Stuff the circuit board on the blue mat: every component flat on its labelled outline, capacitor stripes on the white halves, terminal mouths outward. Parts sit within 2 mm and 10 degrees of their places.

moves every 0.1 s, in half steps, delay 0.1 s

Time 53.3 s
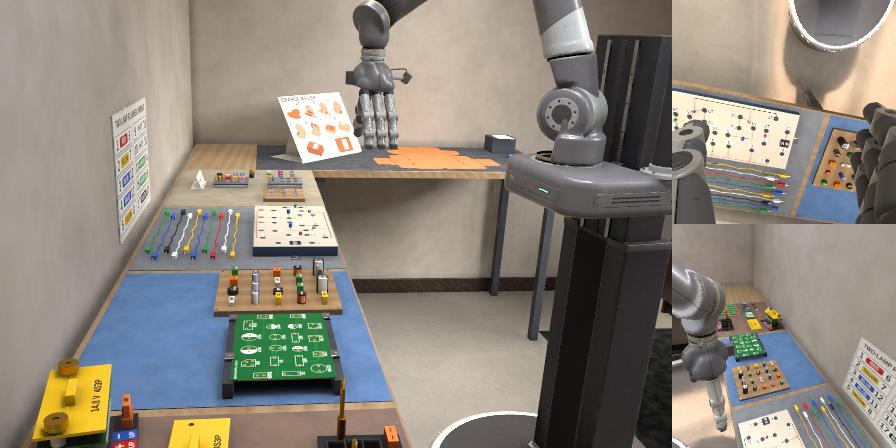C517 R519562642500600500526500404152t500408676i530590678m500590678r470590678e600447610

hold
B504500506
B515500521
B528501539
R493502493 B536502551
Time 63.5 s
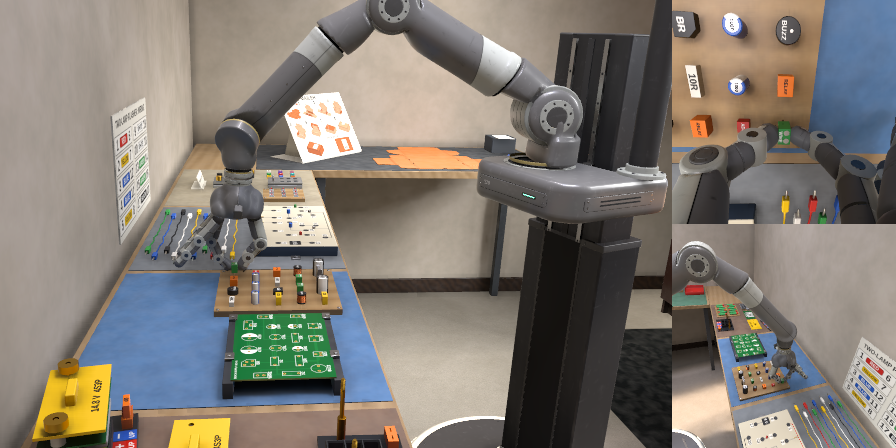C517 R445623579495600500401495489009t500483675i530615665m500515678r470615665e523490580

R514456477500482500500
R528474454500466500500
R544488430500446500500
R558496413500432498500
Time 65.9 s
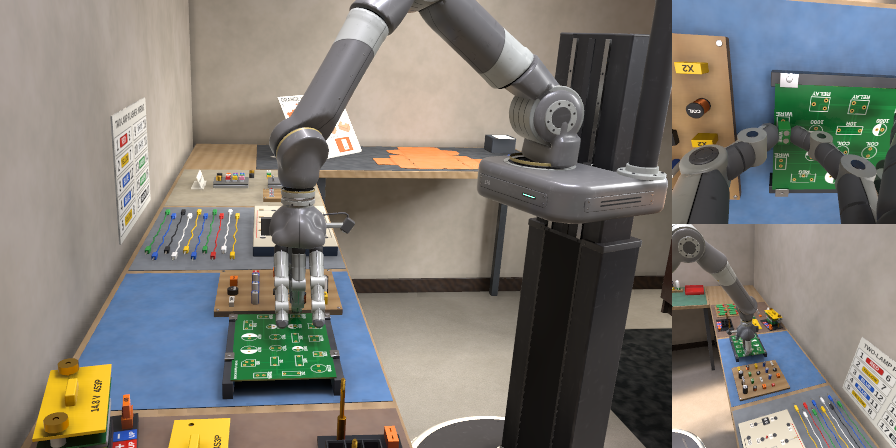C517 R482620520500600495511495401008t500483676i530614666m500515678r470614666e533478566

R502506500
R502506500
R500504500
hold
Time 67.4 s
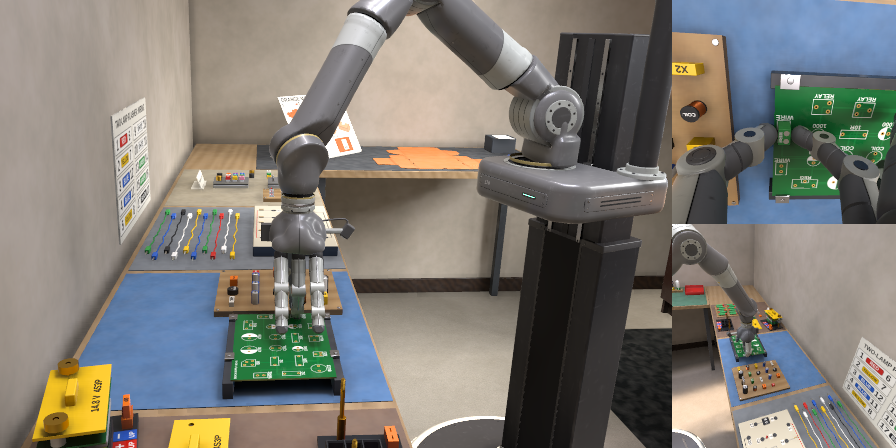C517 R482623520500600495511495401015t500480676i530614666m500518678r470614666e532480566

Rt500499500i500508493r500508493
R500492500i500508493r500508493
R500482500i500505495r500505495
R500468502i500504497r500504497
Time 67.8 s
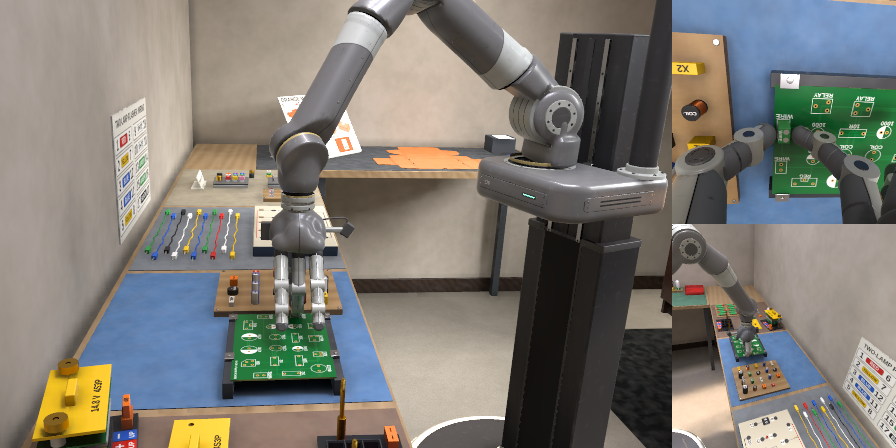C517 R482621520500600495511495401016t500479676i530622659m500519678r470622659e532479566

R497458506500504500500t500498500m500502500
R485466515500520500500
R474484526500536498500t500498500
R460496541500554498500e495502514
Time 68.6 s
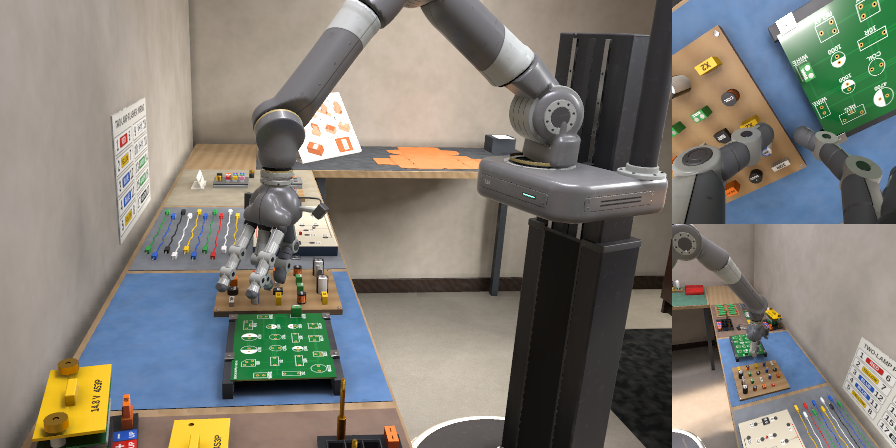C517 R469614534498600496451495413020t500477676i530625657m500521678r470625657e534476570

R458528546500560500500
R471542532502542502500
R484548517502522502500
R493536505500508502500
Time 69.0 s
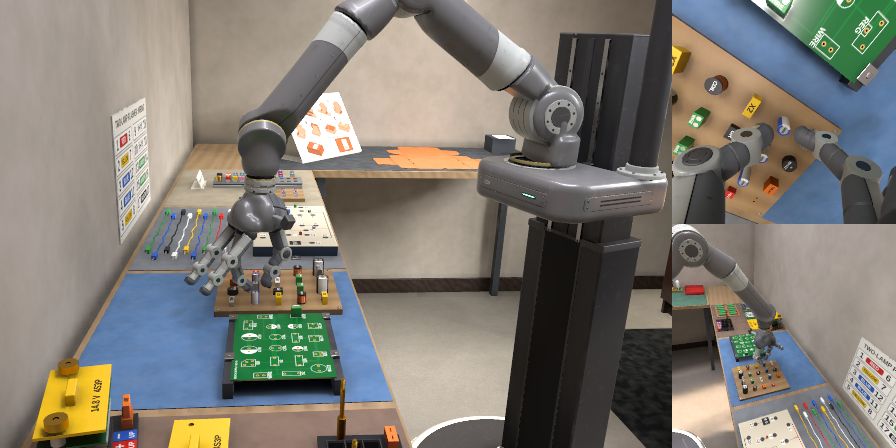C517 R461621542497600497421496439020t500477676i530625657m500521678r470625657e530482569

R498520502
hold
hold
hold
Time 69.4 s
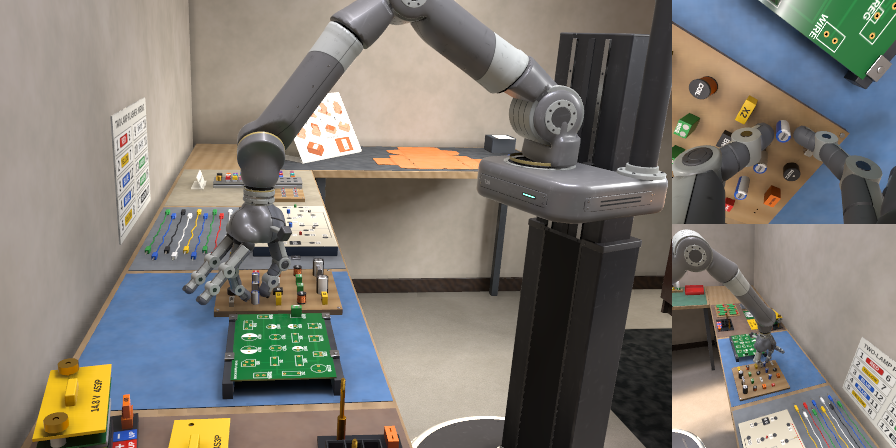C517 R460625543496600497419495441020t500477676i530625657m500521678r470625657e528485568

hold
Rt500504500m500495500
Rt500505500m500494500
Rt500505500
Rt500505500m500494500
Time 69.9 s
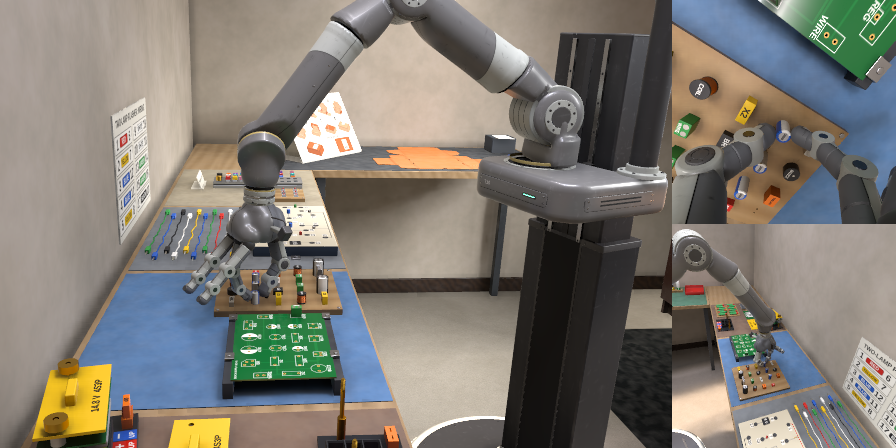C517 R460625543496600497420495441013t500480676i530625657m500517679r470625657e528485568

Rt500502499m500495498
Rt500503498i500496504m500493497r500496504
Ri500493506r500493506
R500492500t500506498i500492507m500492497r500492507
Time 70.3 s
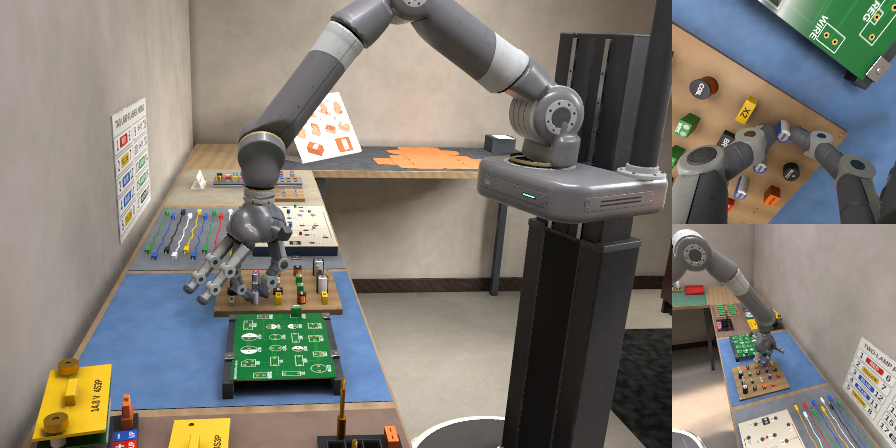C517 R460625543496600497420495441012t500480676i530623658m500515678r470623659e528485568

R500482500i500494505r500494505
R500466500
R500454498500498500500
R503462490500486500500
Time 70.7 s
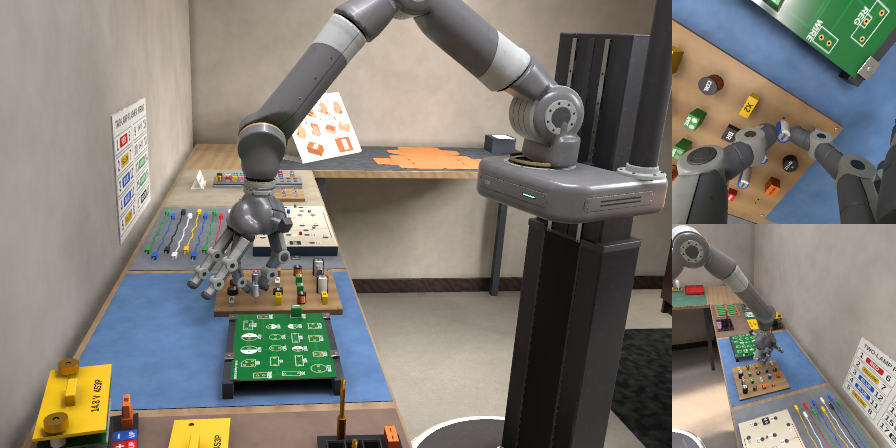C517 R460620543496600497420495440011t500481676i530616665m500515678r470615665e529482568

R508480479500472498500i500498501r500498501
R511492463500452498500
R517498449500436500500
R519500443500428500500i500496502r500496502
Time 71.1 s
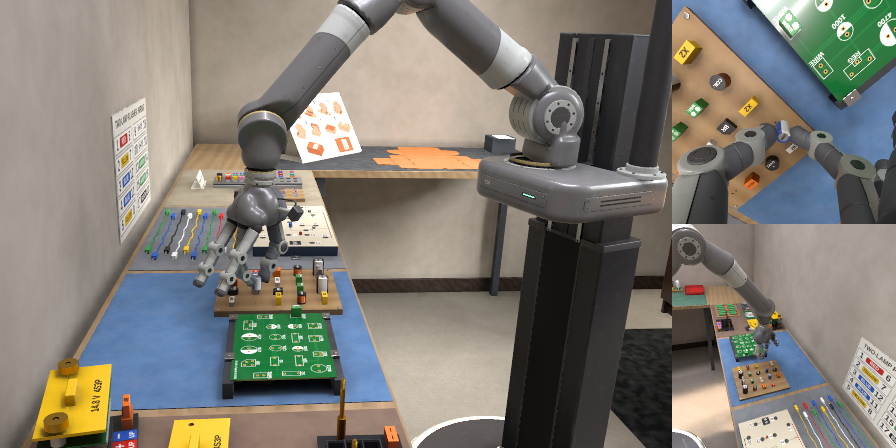C517 R462615536497600496440495420011t500481676i530613666m500515678r470613666e531480569

R519500441500424500500i500495503r500495503
R519500441500424500500i500494504r500494504
R521500442500424500500
R519500441500424500500
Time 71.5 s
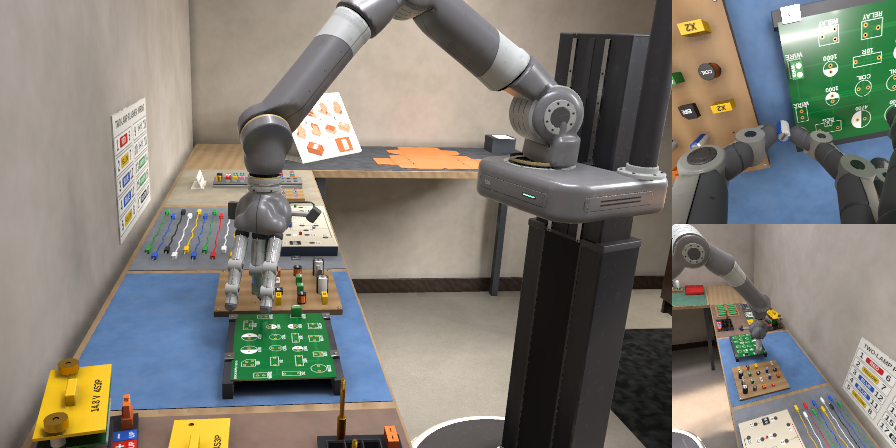C517 R467615523500600495495495400011t500481676i530608669m500515678r470608670e530482569

R519500441500426500500
R517500447498434500500
R514500457498444500500
R508500473500464500500
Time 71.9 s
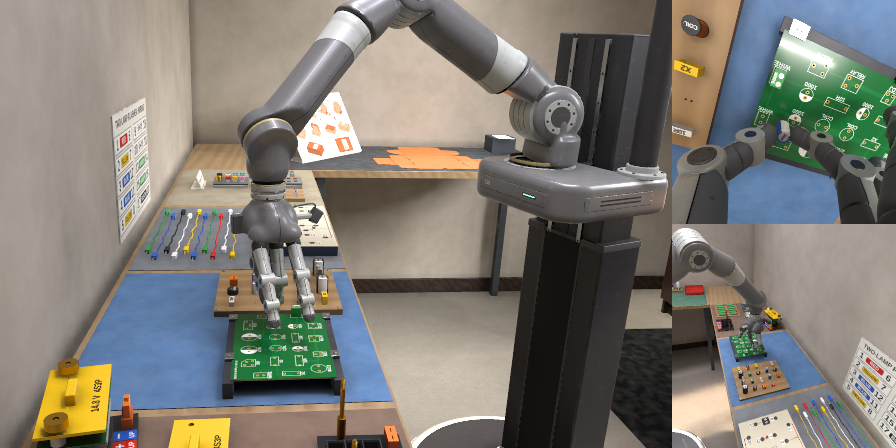C517 R471615511502600496547495412011t500481676i530606671m500515678r470606671e528485566

R505500486500484500500
R503500494500494500500
hold
hold
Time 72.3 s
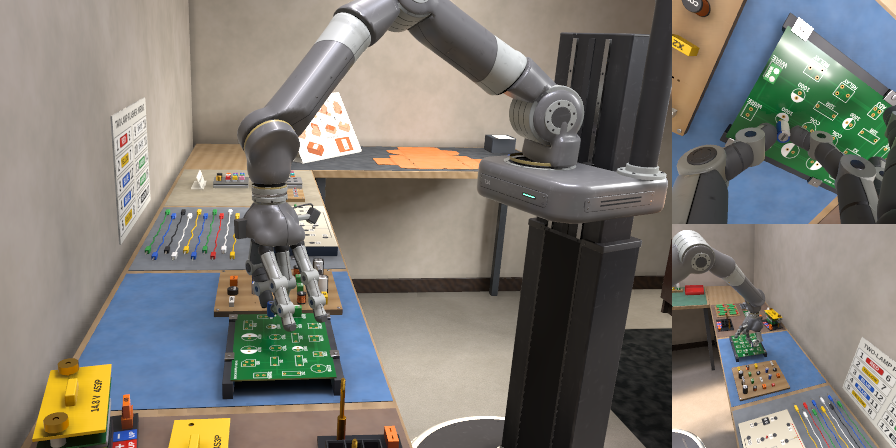C517 R472616508503600496559495419011t500481676i530606671m500515678r470606671e527487565

R500504500
R500510500
R500514500
R500512500
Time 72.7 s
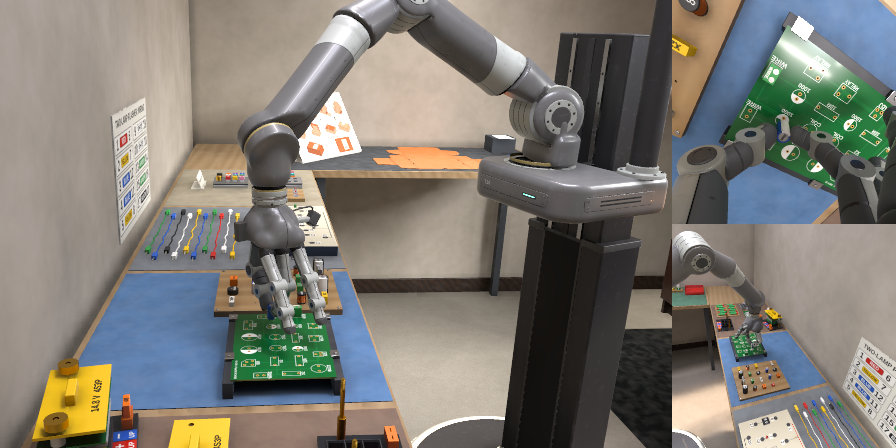C517 R472617508503600496558495419011t500481676i530606671m500515678r470606671e527487565

R500510500
R500508500
R500508500
R500506500
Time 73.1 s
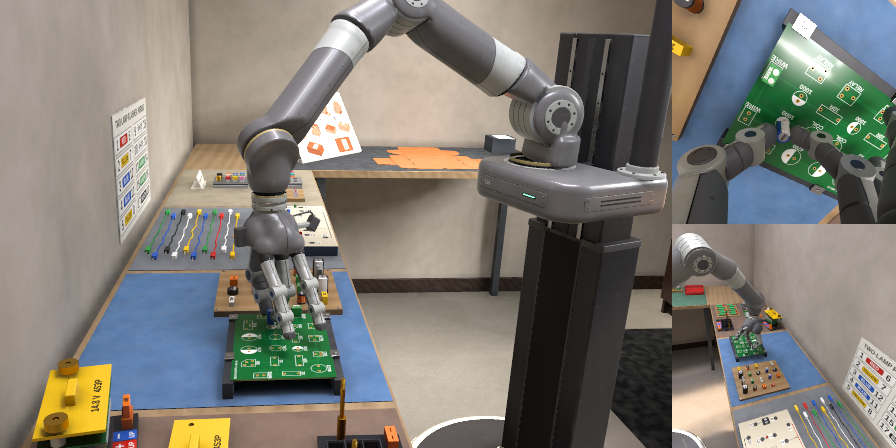C517 R472619508503600496558495419011t500481676i530606671m500515678r470606671e526489564

hold
hold
hold
R502504500
R500506500t500504499i500499500m500494498r500499500
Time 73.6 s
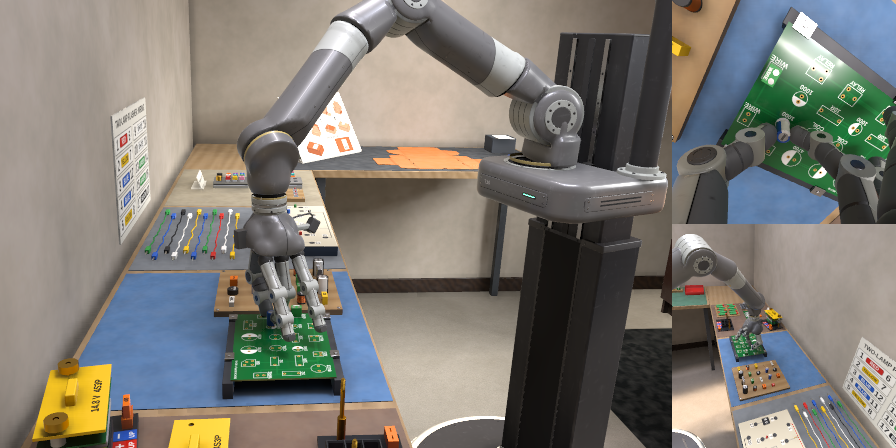C517 R472620508503600496558495419011t500481676i530606671m500515678r470606671e526489564

R500504500t500501500m500498500
Rt500499500i500501500m500501500r500501500
Rt500498500i500501500m500502500r500501500
Rt500497500m500503500
Rt500497500m500503500
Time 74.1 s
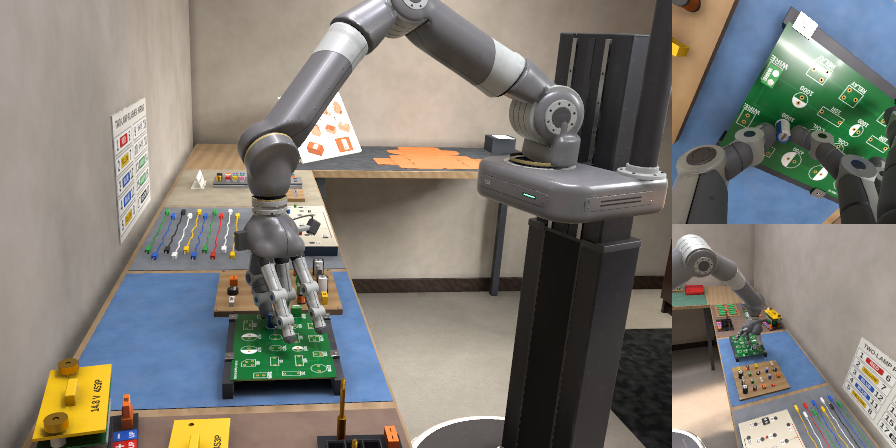C517 R472621508503600496558495419014t500479676i530607671m500517679r470607671e525490564

Ri500501499m500503500r500501499
Rt500499500i500509493r500509493
Ri500513491m500501499r500513491
Ri500514490r500514490
Ri500510492r500510492
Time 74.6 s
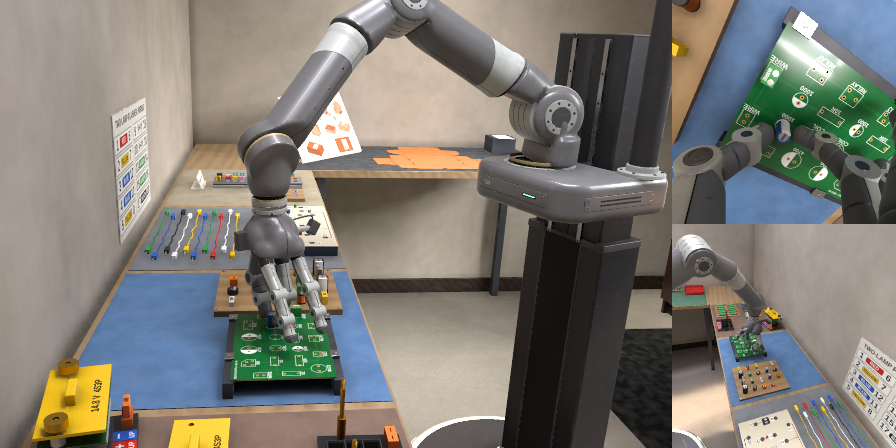C517 R472621508503600496558495419020t500477676i530614666m500520679r470613666e525490564

R500492502r500505495
R500482502i500503497r500503497
R502472502i500505496r500503497
R501470508500502500500t500498499m500502500r500503497
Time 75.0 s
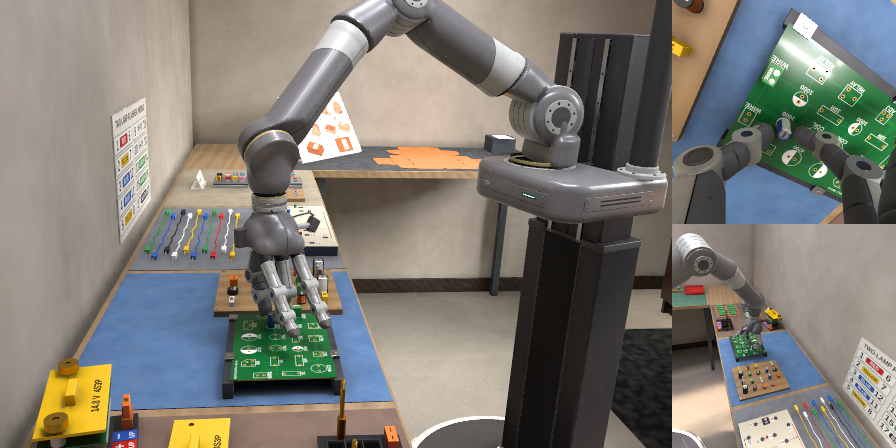C517 R472619508503600496558495419020t500477676i530620661m500520678r470620661e526488565

R502480526500510500500r500503497
R504494549500520500500i500501499r500503497
R506500571500528500500t500499500r500503497
R508498587500534500500r500503497
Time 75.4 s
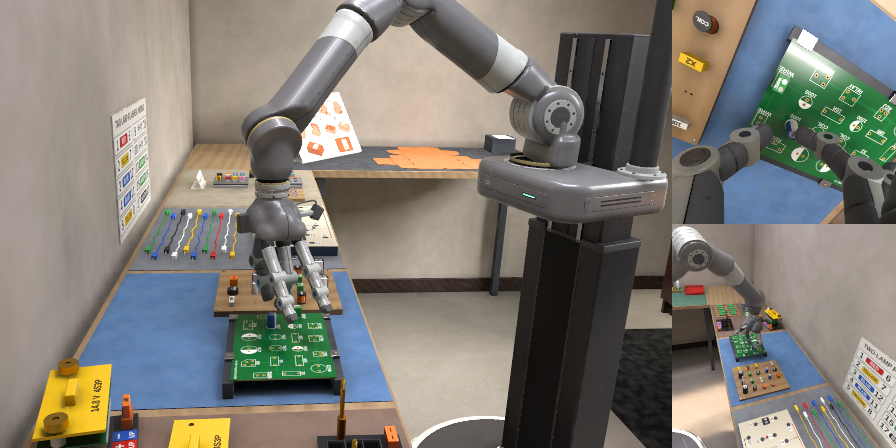C517 R473615514502600496552495414023t500475675i530625657m500522678r470618662e528484568

R510498593500538500500r500503497
R510500593500538500500
R508502593500536498500r500505496
R508500593500536498500
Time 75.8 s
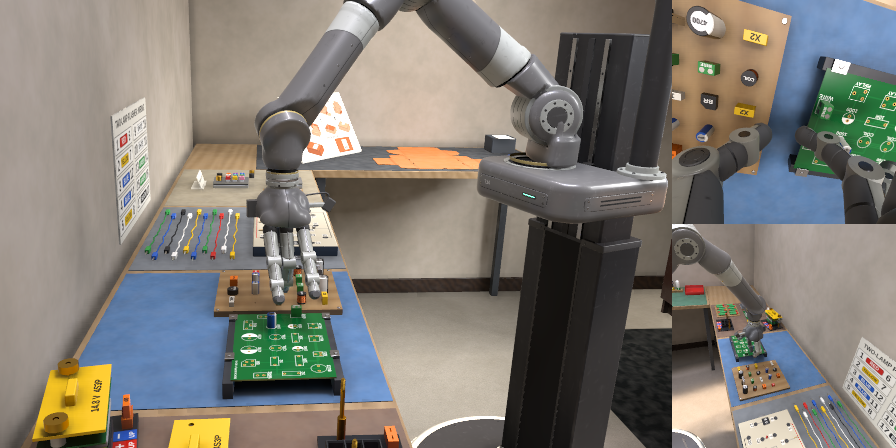C517 R475615534500600495526495403024t500475676i530625657m500522678r470616665e533477577

R508500595500538500500r500505496
R510500593502538500500r500505496
R510500593502536498500r500504496
R508500593500536498500
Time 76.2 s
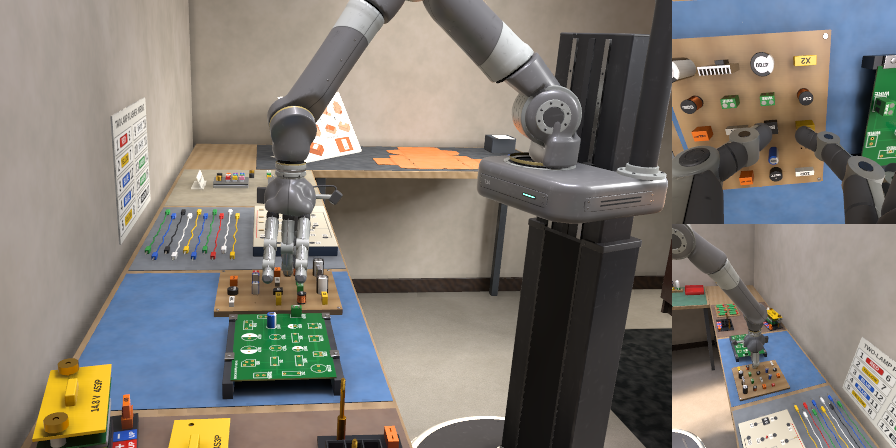C517 R476615555499600495497495400024t500475676i530625657m500522678r470621660e537472586

R508500591500536500500r500504496
R508500587500534500500
R506500569500528500500
R504502549502520500500
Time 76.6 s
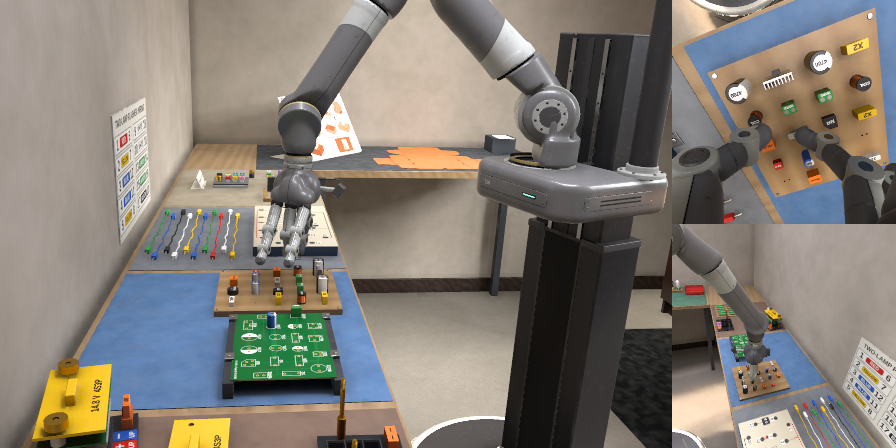C517 R478615575498600495469495405024t500475676i530625657m500522678r470621660e540469594

R502516526502510500500
R501530508
R500544502
R500552500
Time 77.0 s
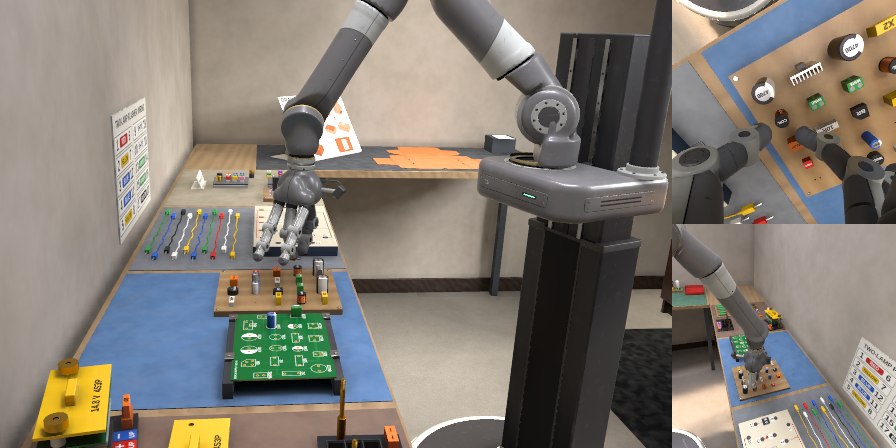C517 R479619583498600496460495408024t500475676i530625657m500522678r470621660e538472596

R500540498500500500500
R500520500
R502506500
R500502500
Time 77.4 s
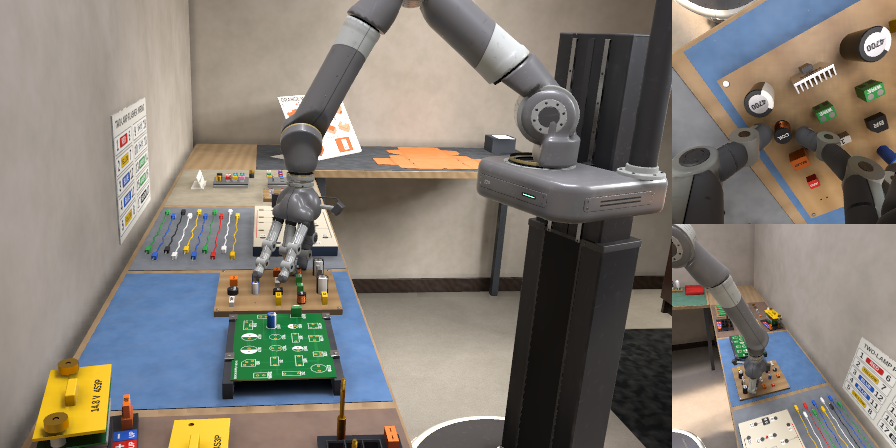C517 R479627583498600496460496408024t500475676i530625657m500522678r470621660e534476596

hold
hold
Rt500503500m500496500r500503497
Rt500504500m500495500
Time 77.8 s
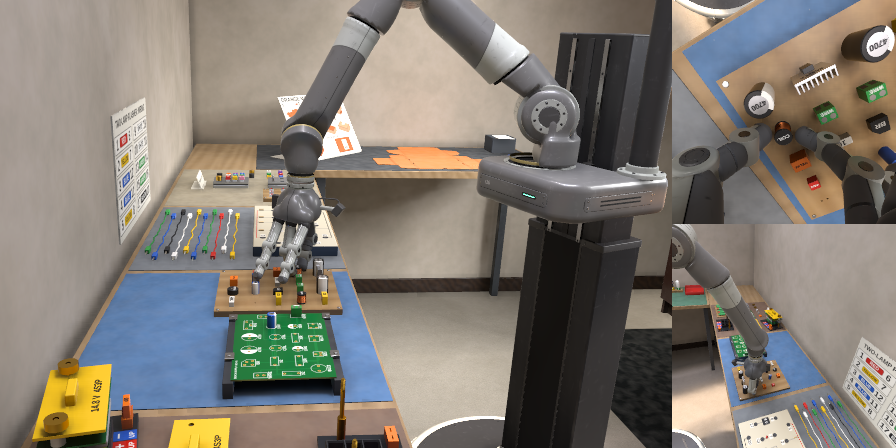C517 R479627583498600496460496408023t500475676i530625657m500522678r470621660e534476596

Rt500504500
Rt500504500m500495500r500504496
Rt500504500m500495500
Rt500501500i500499501m500497499r500504496
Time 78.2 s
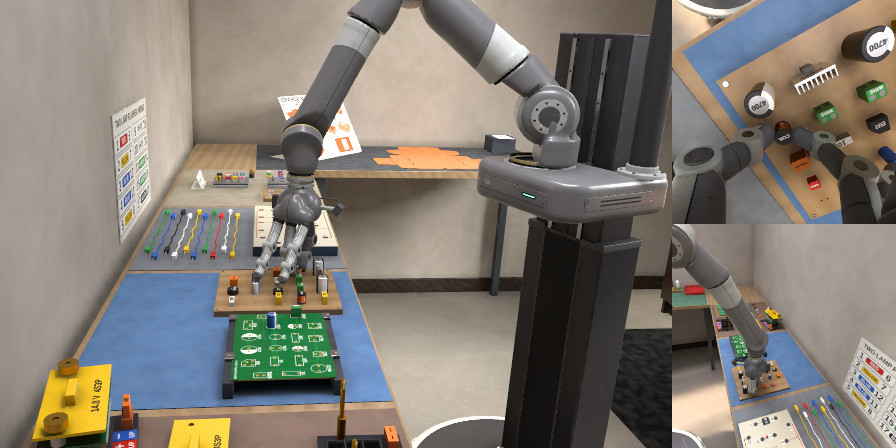C517 R479627583498600496460496408015t500479676i530625657m500518678r470620661e534476596

R502498500t500503499i500495504m500495498r500501499
R502494500i500493506m500495497r500498501
R500484500t500505499i500493506m500493498r500497502
R500462500i500492506r500498502
R500446498i500492506
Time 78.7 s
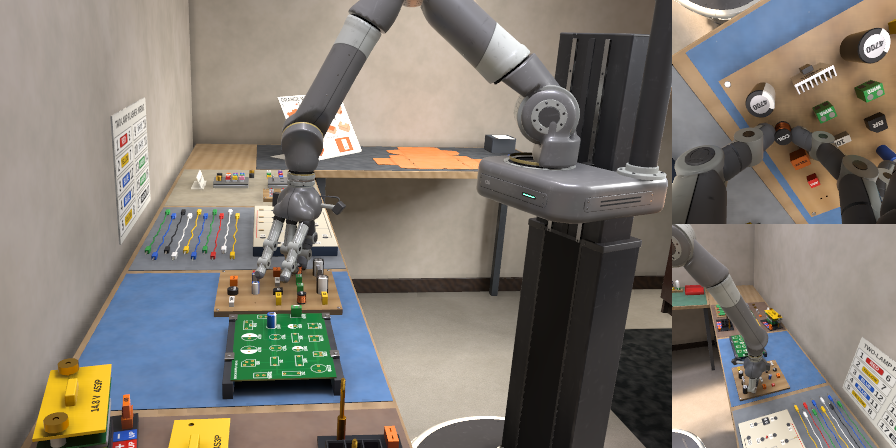C517 R479625583498600496460496408014t500479676i530619662m500517678r470614666e535474596

R499444486500494500500r500502498
R498454472500488500500t500504498i500494504r500501499
R498472456500478498500
R497488438500470498500
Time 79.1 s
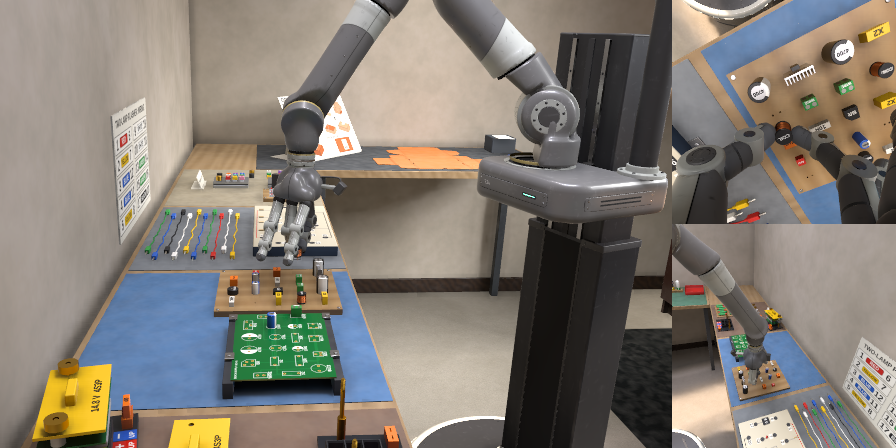C517 R479614580498600496464495407013t500480676i530611668m500517678r470611668e542468595

R498498430500466500500i500497502
R499502426500464500500
R499500426500464500500
R497500423500464500500
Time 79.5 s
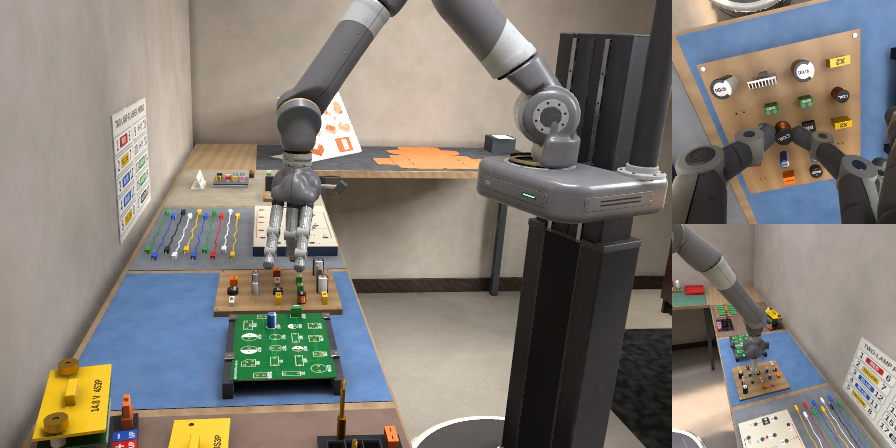C517 R479612565500600496489496401013t500480676i530607670m500517678r470610669e540469590

R497500423500466500500
R497500423500464500500
R497498425498464500500
R499500426498464500500
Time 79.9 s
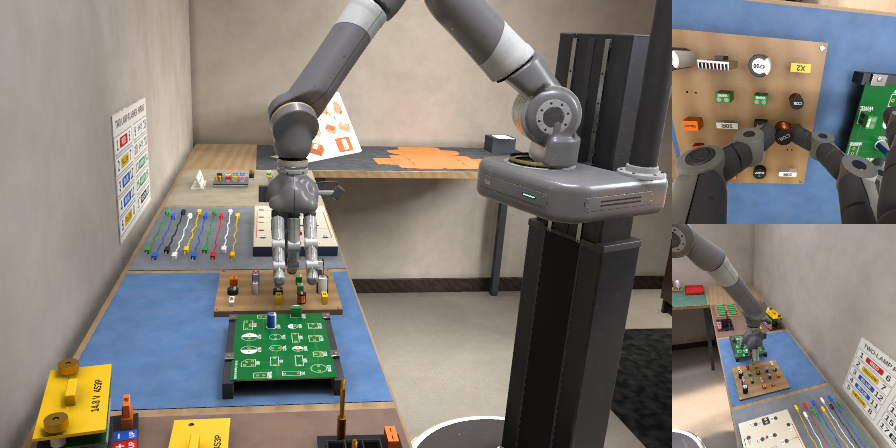C517 R478612547501600496517496402013t500480676i530606671m500517678r470610669e537472584

R499500426500464502500
R497500423500464502500
R499500426500466500500
R496500427500466500500
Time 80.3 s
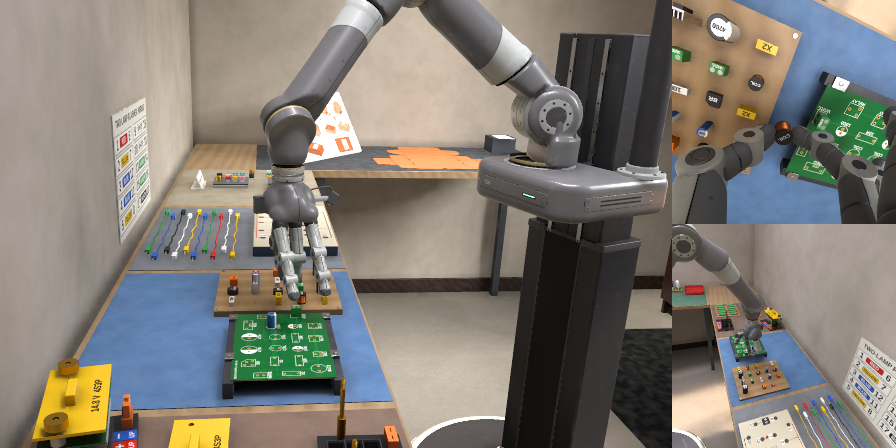C517 R477612528502600496547496412013t500480676i530606671m500517678r470610669e532477575

R497500423498464500500
R499500424498464500500
R499500426500464502500
R499500426500464502500
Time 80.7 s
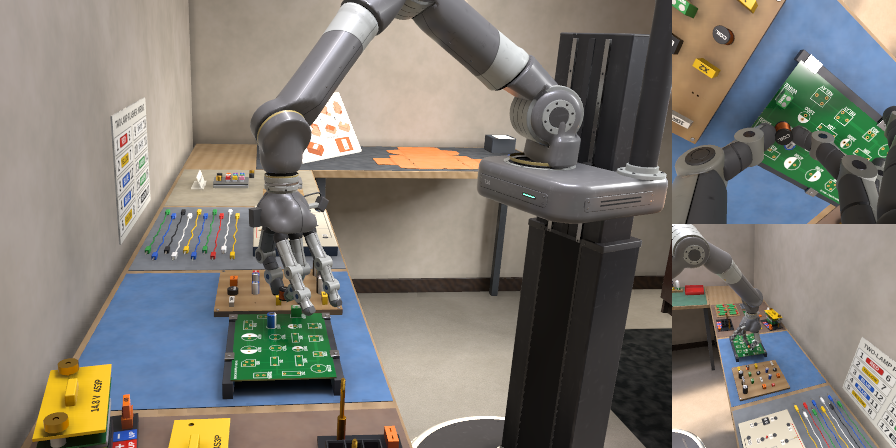C517 R476612514503600496567495426013t500480676i530606671m500517678r470610669e530482570

R497502423500464500500
R497506425500466500500
R498516436500470502500
R499526448500474502500
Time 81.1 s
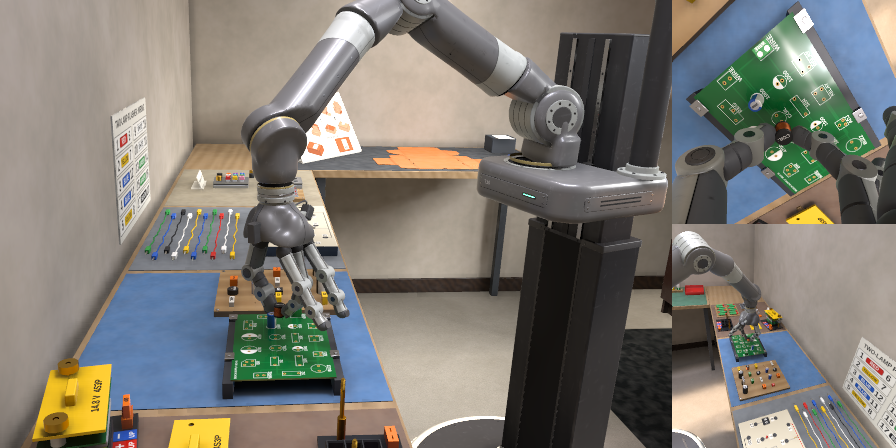C517 R476613497504600498585495448013t500480676i530606671m500517678r470610669e527489560

R499522466498484500500
R499510484498492500500
R500502496
hold
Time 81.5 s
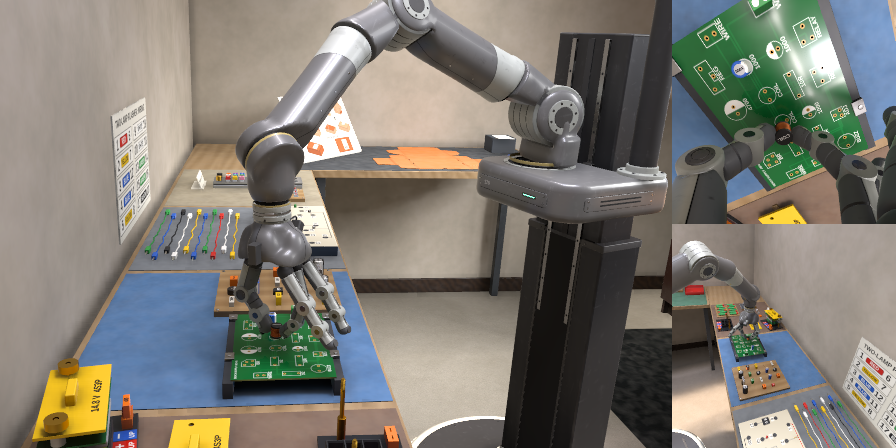C517 R476618489504600498592495460013t500480676i530606671m500517678r470610669e525495555

hold
R500504500500504500500
R500508498500508500500
R500512498500506500500
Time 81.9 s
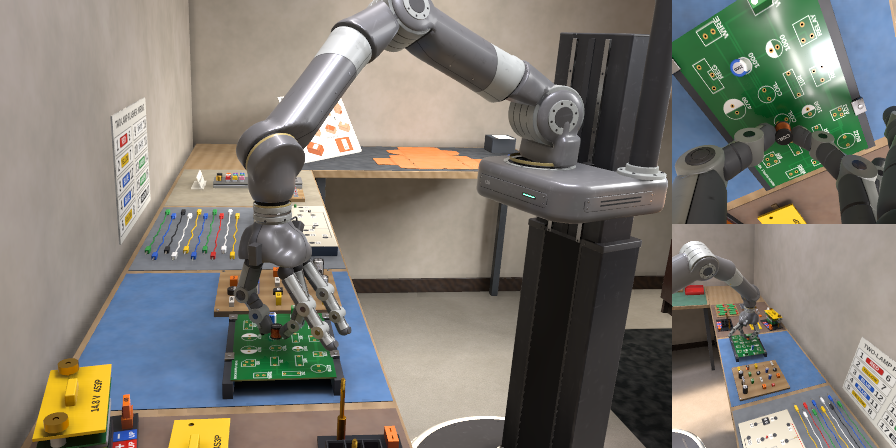C517 R476618488504600498591496459013t500480676i530606671m500517678r470610669e525495555

R500512500500504500500
R500510502
R500508500
R500506500
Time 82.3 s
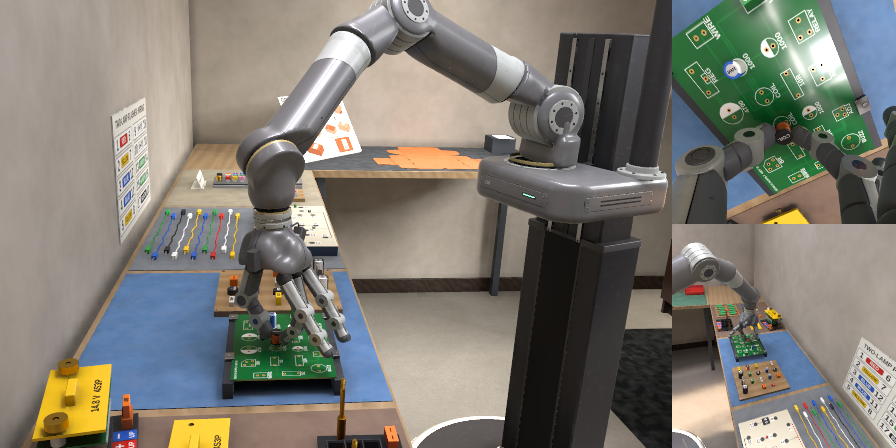C517 R476620488504600498590495456013t500480676i530606671m500517678r470610669e524497554

R500506500
hold
hold
hold
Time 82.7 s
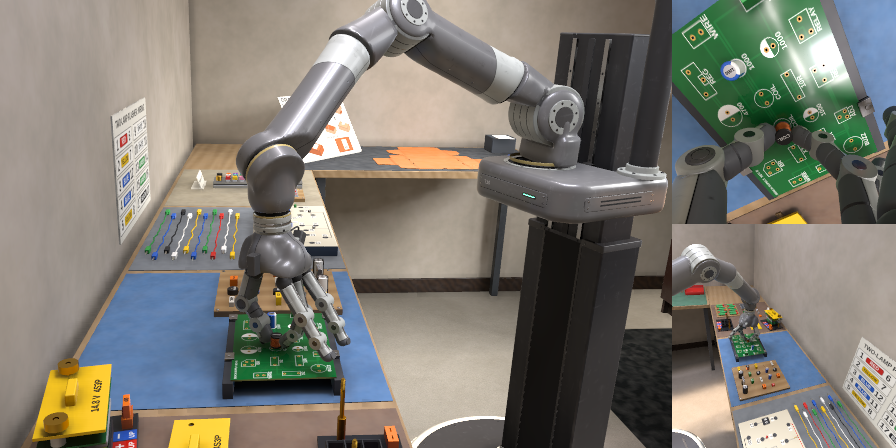C517 R476622488504600498590495456013t500480676i530606671m500517678r470610669e524498554

R500502500
R500506500t500503499m500494498r500503498
R500506500t500501500m500498499r500501499
Rt500499500m500501500r500501500
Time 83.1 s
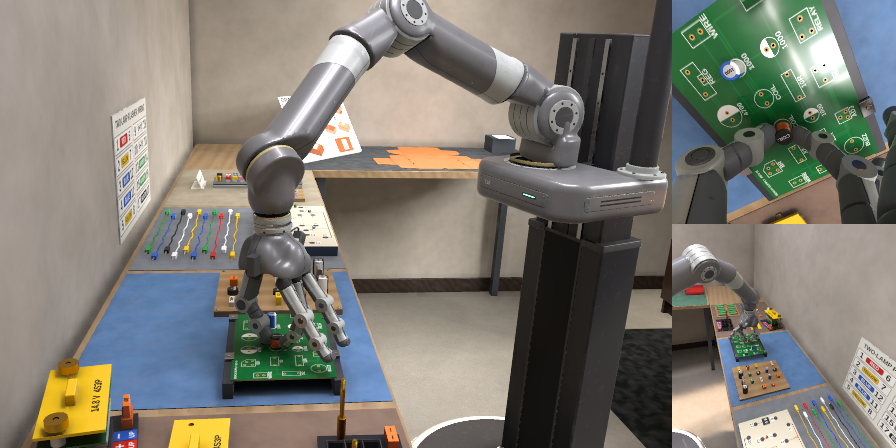C517 R476622488504600498590495456013t500480676i530606671m500517678r470610669e524498554

Rt500498500m500502500
Rt500496500m500503500r500499501
Rm500503500r500499501
Rt500497500
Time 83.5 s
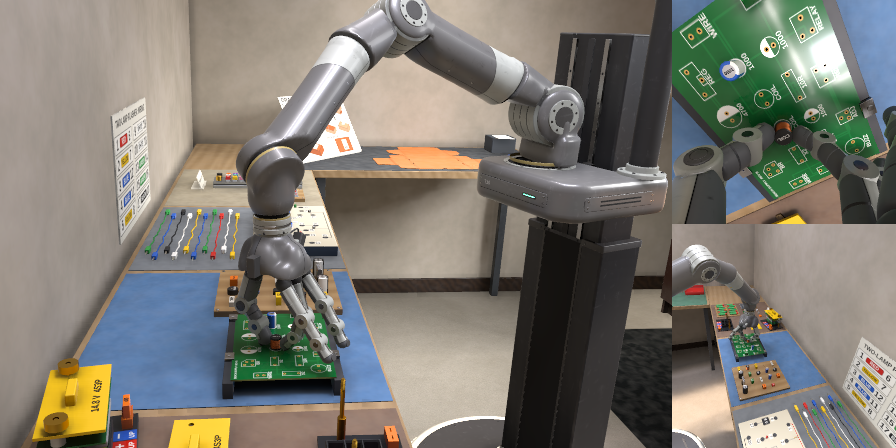C517 R476623488504600498590495456018t500477676i530606671m500519678r470610669e524498554

hold
R500498500t500498500m500501500
R500490500
R500480502t500501500i500507496m500502500r500507495
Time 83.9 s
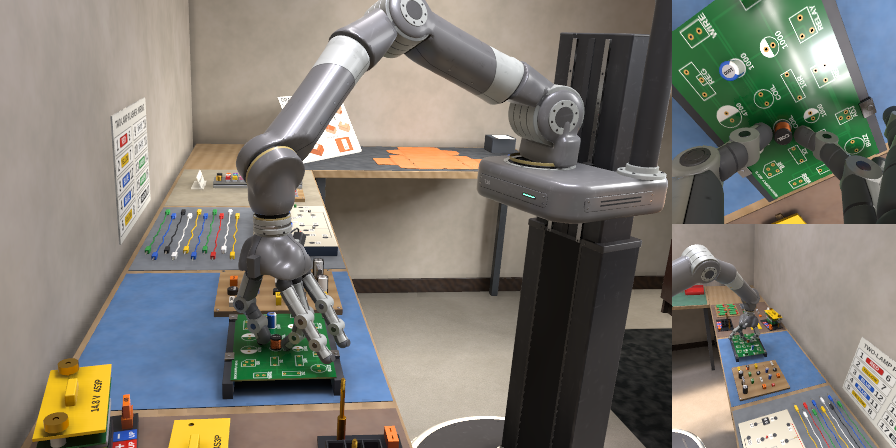C517 R476622488504600498590495456023t500475676i530606671m500521679r470609670e524498554

R500466504t500501500i500512491m500501500
R497458510500504498500t500499500i500512491m500502500
R487468531500512500500t500499500i500505496r500506495
R477486556500520500500i500505496r500506495
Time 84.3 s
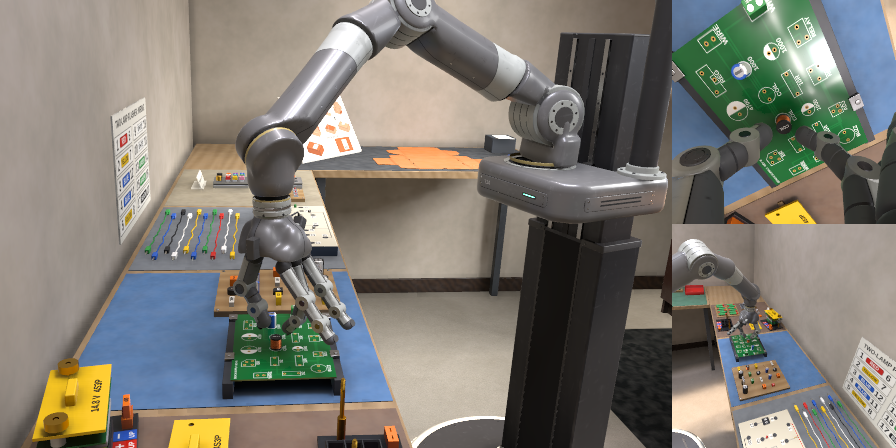C517 R475615490504600497589495454024t500475676i530615665m500523679r470615665e525494556

R471496582500528500500i500505496
R463498595500536500500i500505496e495484556
R463500601500538500500i500505496r500505496e495488556
R461500601502536500500i500505496r500505496e497488552
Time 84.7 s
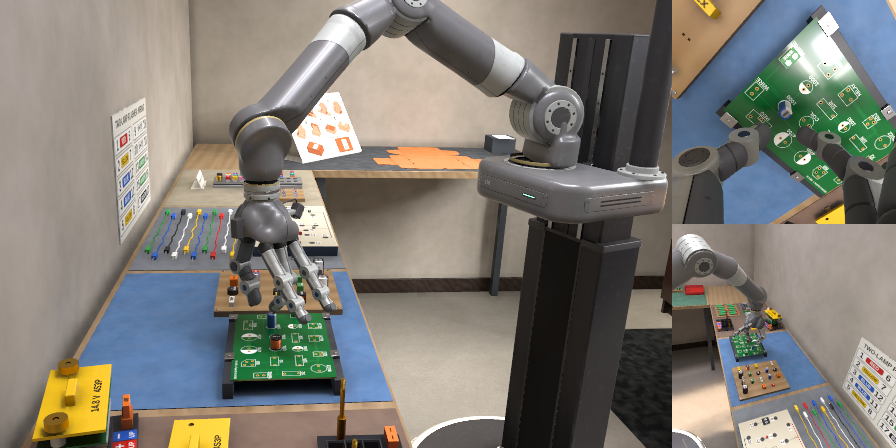C517 R468614508503600497575496434025t500474676i530619662m500524679r470618663e525489565

R461500601502536500500i500505496r500505496e498490548
R461500603500538500500r500504496
R463500601500538500500
R463500601502538500500r500503497
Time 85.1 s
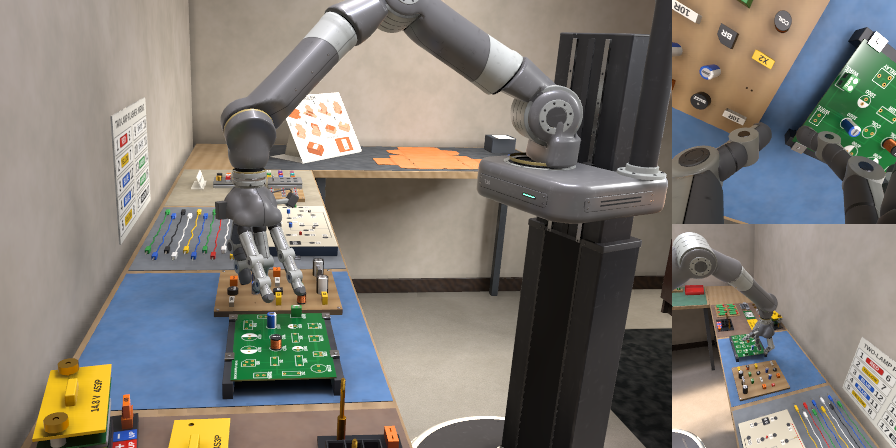C517 R459614531502600496553496415025t500474676i530624658m500524679r470622660e525487577

R461500601502536500500r500503497
R461500601500536500500
R463502597500536500500
R466504587502532500500r500503497
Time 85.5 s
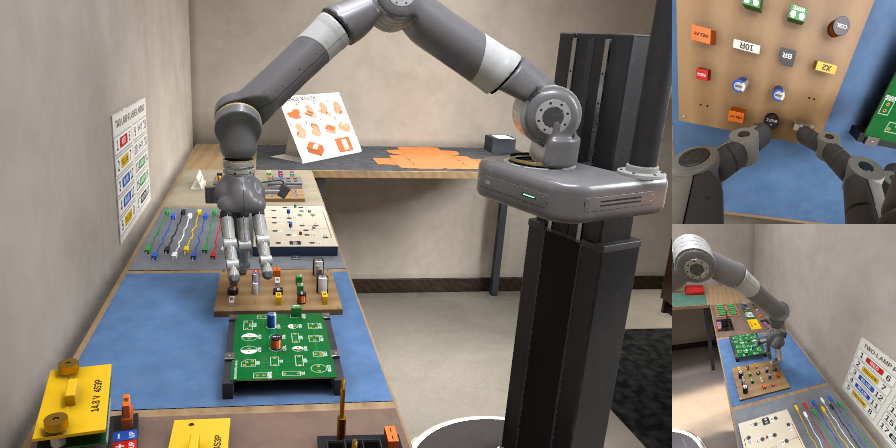C517 R451614554501600496526496404025t500474676i530625657m500524679r470620661e525487586

R477518560502522500500
R487534535502512500500
R495548516500506500500r500503497
R498552504
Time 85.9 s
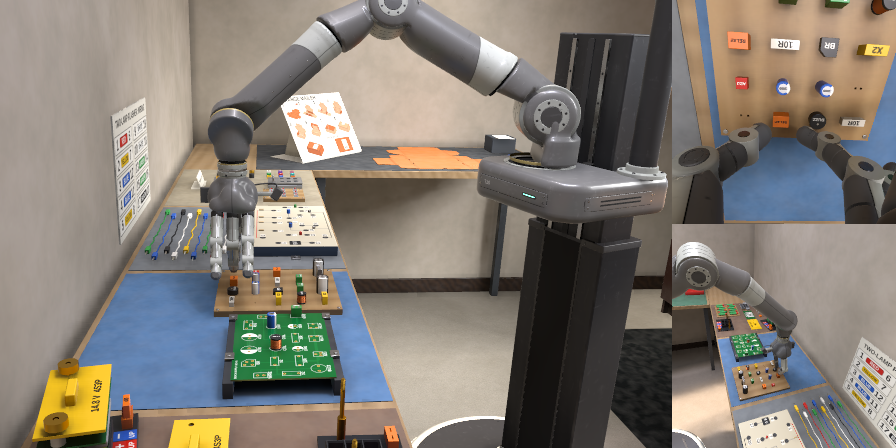C517 R446619566501600497512497401025t500474676i530625657m500524679r470619662e523491591

R500542500r500503497
R500522498r500506494
R502508500r500507494
hold
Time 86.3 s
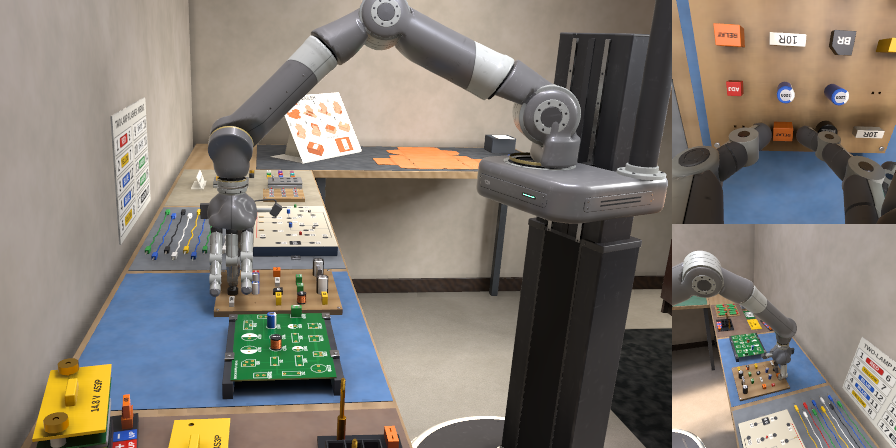C517 R446627566501600497511497401025t500474676i530625657m500524679r470619662e520496591

Rr500503497
Rr500503497
Rt500504500m500494499
Rt500505500
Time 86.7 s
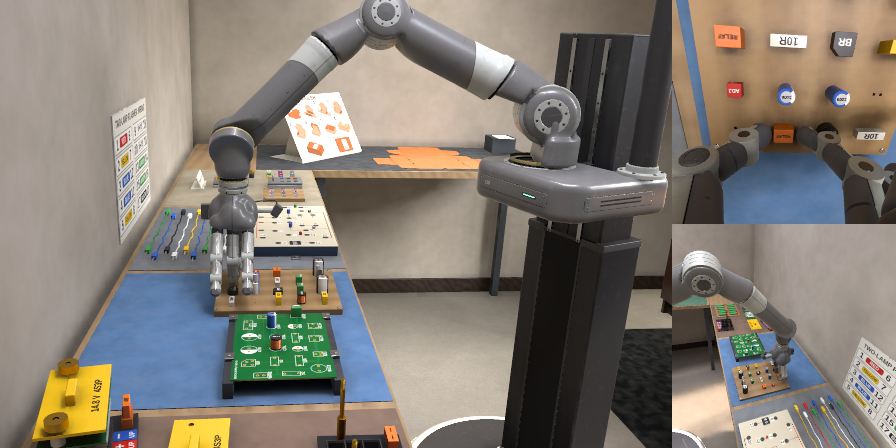C517 R446627566501600497511497401025t500475676i530625657m500523679r470620661e520496591

Rm500494499
Rt500505500m500495500
Rt500502499i500499501m500496499r500503498
Rt500503499i500494505m500494498r500499501
R500498500i500493506r500496503
